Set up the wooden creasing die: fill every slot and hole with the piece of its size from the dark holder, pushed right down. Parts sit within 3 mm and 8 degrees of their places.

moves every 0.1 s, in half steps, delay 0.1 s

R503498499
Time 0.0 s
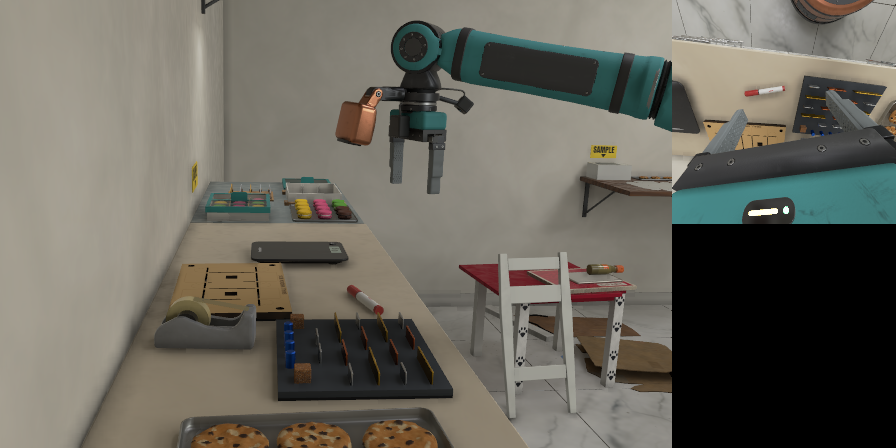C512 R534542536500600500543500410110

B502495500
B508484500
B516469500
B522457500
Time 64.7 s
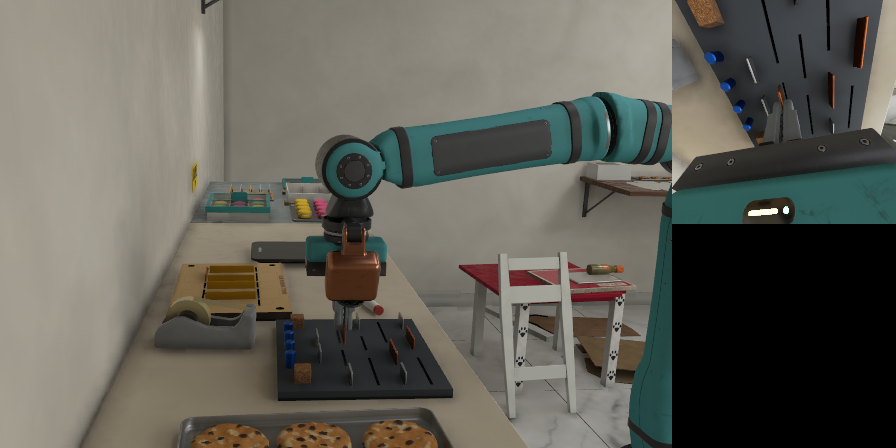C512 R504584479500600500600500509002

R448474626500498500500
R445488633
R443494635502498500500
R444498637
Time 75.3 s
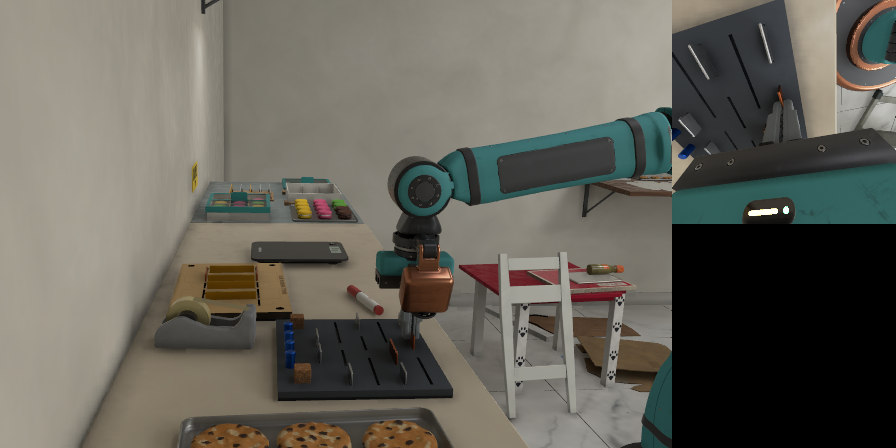C512 R531593492500600500600500509002

R453422528
R419436547500498500500
R388462564
R373482575
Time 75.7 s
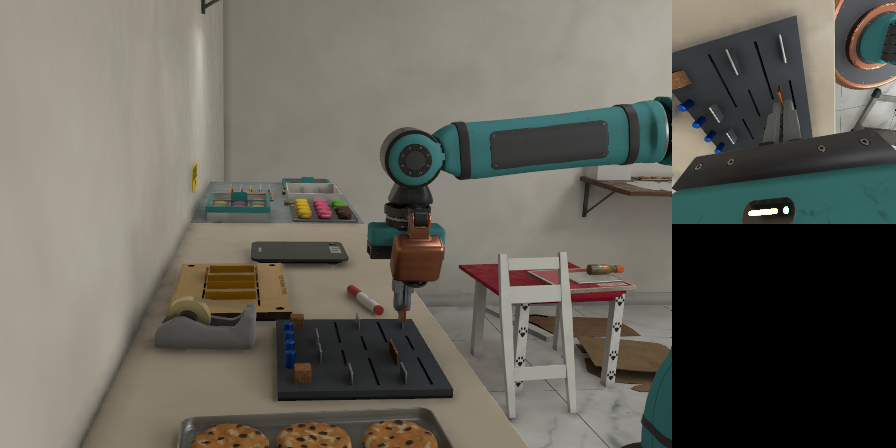C512 R525582495499600500600501509002

R368492580502498500500
R367496579
R367498579502498500500
R367498577
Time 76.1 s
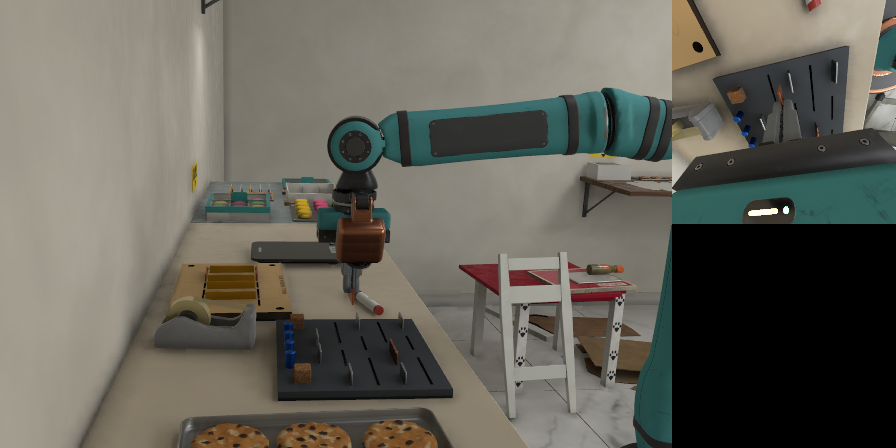C512 R505580507500600500599500510002

R367498578
R367498576500498502500
R369498578
R369498576
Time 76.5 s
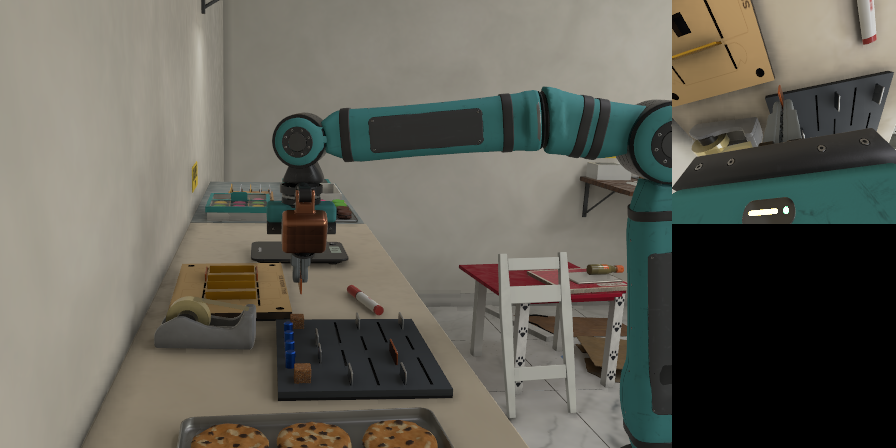C512 R484580519500600500599500511002

R368496577502498502500
R368498575
R370500575502498500500
R374504573
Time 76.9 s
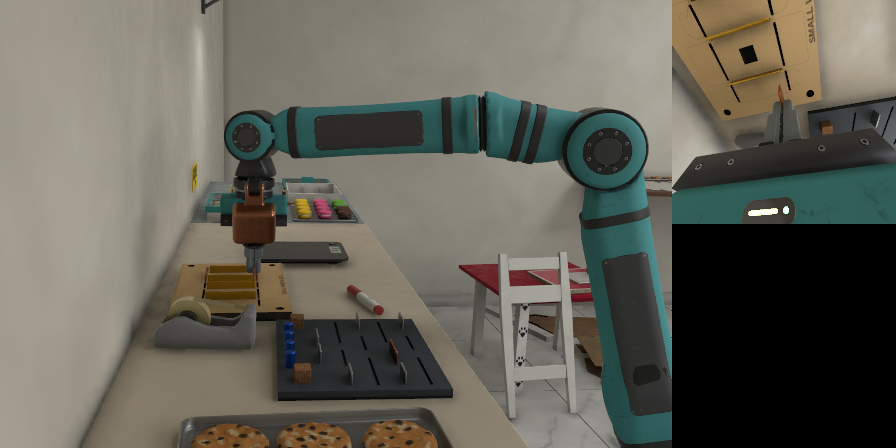C512 R463580531500600500599500512002

R391514563500498500500
R415522550
R446528531500498502500
R474526515
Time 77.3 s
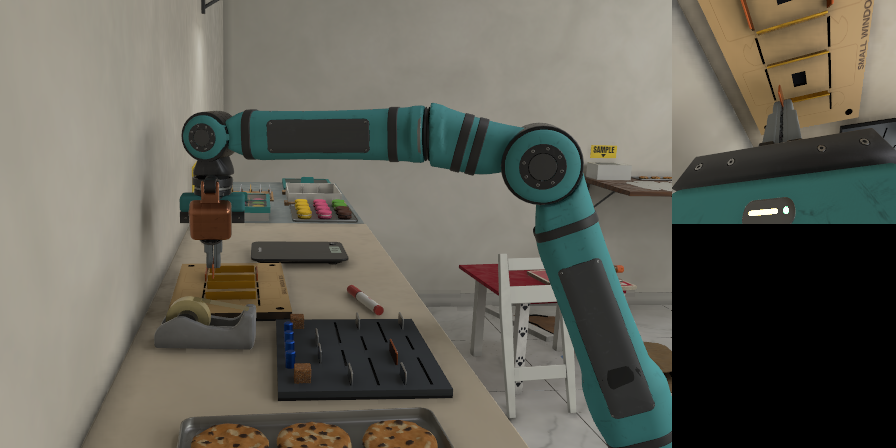C512 R445582541501600500599499513002

R491520505
hold
R502502500
hold
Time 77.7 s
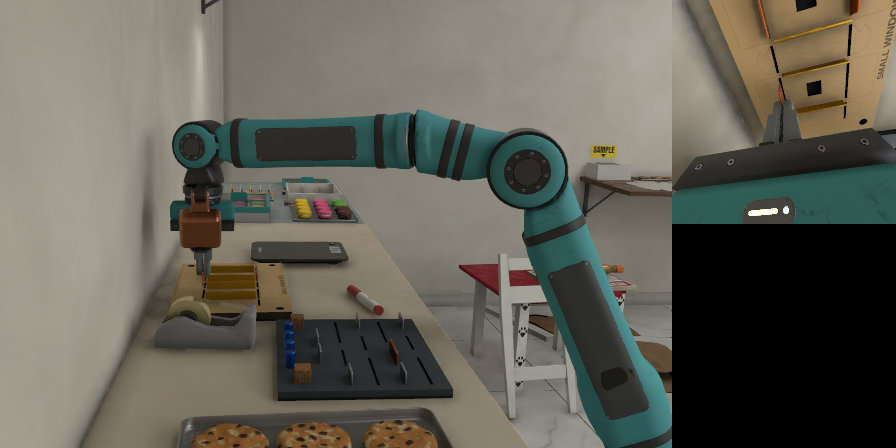C512 R442586543500600500599500514002

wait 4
R502496498
hold
hold
R504506499
R504516499
R504526499
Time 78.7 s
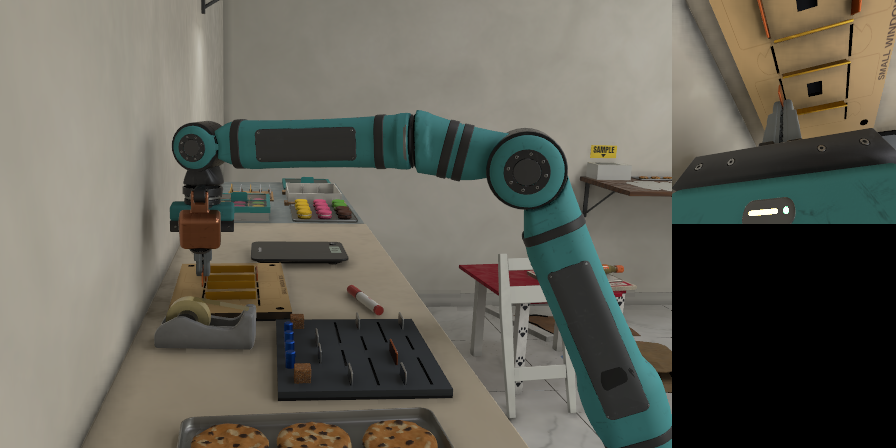C512 R441586543500600500599500514002

R502530498
R502530500
R502530500
R502530500
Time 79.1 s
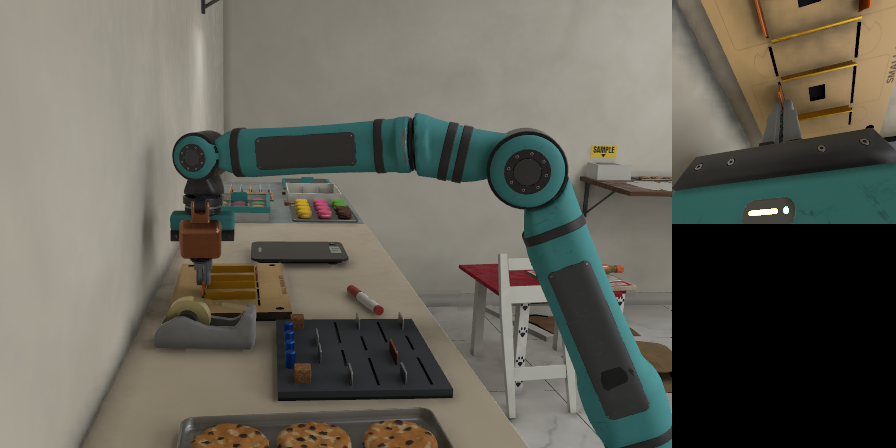C512 R442591543500600500599500514002

R502530498
R502534498
R502538498
R502534498
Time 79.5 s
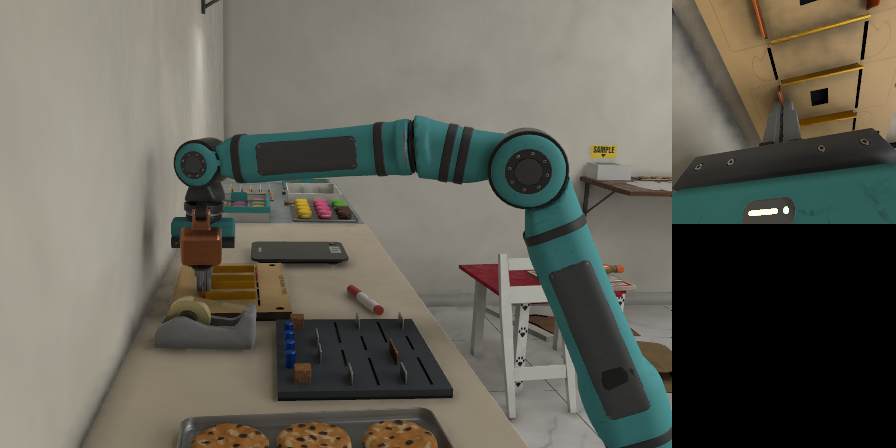C512 R442594543499600500599501514002

R502524498
R502510498
R502494498
R502492498
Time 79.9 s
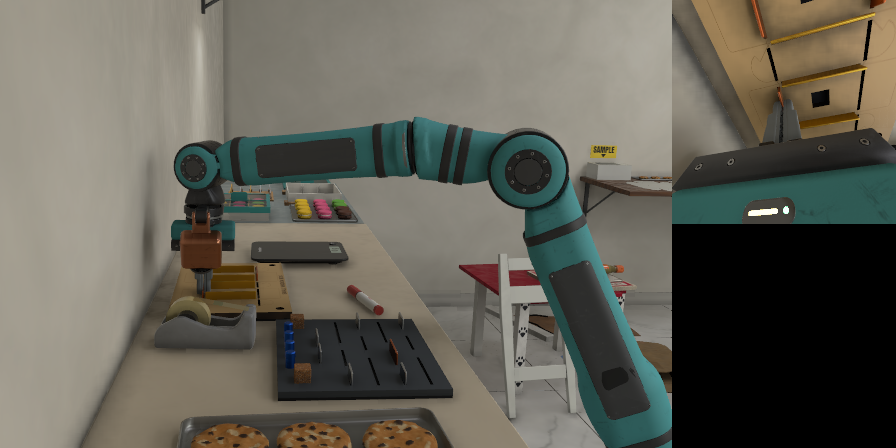C512 R442595543499600500599501514002

hold
hold
hold
R502492498500500500516
hold
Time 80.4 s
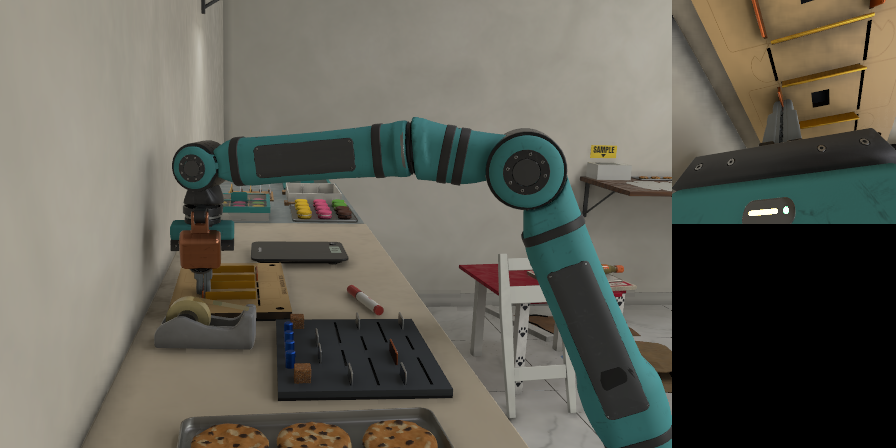C512 R442595543500600500599500514002

hold
R502496498
R502494498
R504484499
R504470499
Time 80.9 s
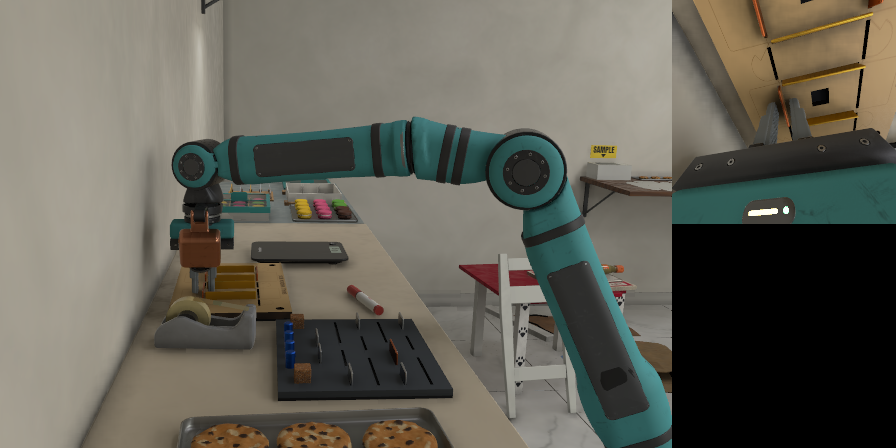C512 R441594543500600500599500514018

R513446492
R527428479
R557432455
R586448431
